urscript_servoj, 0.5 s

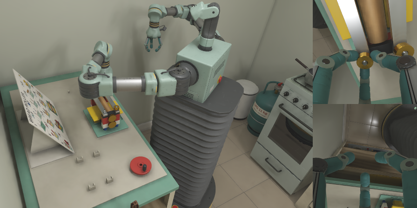R joints 99 50 -87 116 -122 120 75, 435 -239 1042, -1 -1 -100, -66 75 -1, 40, tips 0 -28 147, 24 14 147, -24 14 146. L joints 88 46 -87 113 -127 113 105, 456 212 971, -1 0 -100, 27 96 0, 22, tips 0 19 146, 17 -11 146, -16 -10 147. Torso joints 380. Base. Camera -308 1117 1847, 34 -70 -63, -86 -51 9
servoj([1.7222, 0.8706, -1.5146, 2.0226, -2.1234, 2.0941, 1.3036]) # right
rq_move(184) # right
set_thumb([0.000, -0.028, 0.147]) # right
set_index([0.024, 0.014, 0.147]) # right
set_middle([-0.024, 0.014, 0.146]) # right
servoj([1.5419, 0.7976, -1.5141, 1.9679, -2.2170, 1.9666, 1.8244]) # left
rq_move(215) # left
set_thumb([0.000, 0.019, 0.146]) # left
set_index([0.017, -0.011, 0.146]) # left
set_middle([-0.016, -0.010, 0.147]) # left
set_torso([0.380])
set_base([0.000, 0.000, 0.0000])

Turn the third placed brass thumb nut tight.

set_index([0.024, 0.014, 0.146]) # right
set_middle([-0.024, 0.015, 0.146]) # right
servoj([1.6636, 0.7915, -1.6805, 1.9653, -2.1009, 1.8265, 0.7378]) # left
rq_move(242) # left
set_thumb([0.000, 0.010, 0.143]) # left
set_index([0.008, -0.004, 0.142]) # left
set_middle([-0.006, -0.004, 0.142]) # left
set_base([0.000, 0.000, -0.0002])
